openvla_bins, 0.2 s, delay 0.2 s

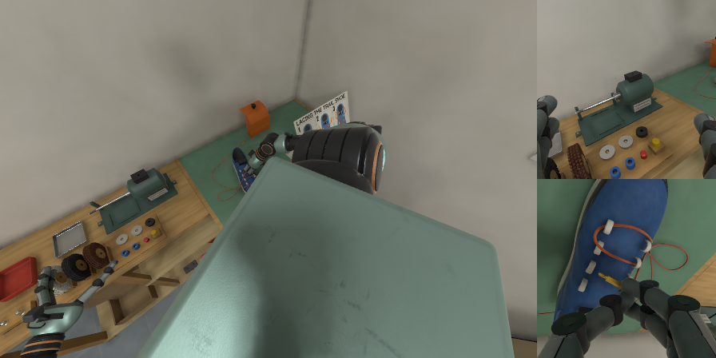R -102 -43 880, -48 39 79, -45 66 -60, 0, tips 0 -1 145, 12 3 147, -12 2 146. L -538 260 515, -20 -71 68, 97 -2 26, 126, tips 0 75 145, 12 -74 147, -12 -74 147. Base. Head -62 57. Camera 1649, 0 -54 -84

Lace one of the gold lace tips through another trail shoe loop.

121 126 135 128 129 129 0 128 128 128 128 128 128 128 128 128 128 128 128 128 128 128 255 128 128 128 128 128 128 128 128 128 128 128 128 128 128
